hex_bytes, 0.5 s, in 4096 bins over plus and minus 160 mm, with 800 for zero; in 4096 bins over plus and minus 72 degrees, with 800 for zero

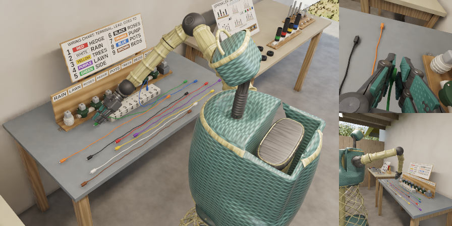R -324 1251 1384, -65 58 -49, -60 0 80, 12. Base. Camera 1355, 3 65 76, 100 -5 0

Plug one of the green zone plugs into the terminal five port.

7C093941A8035CB7FCFFF800800800
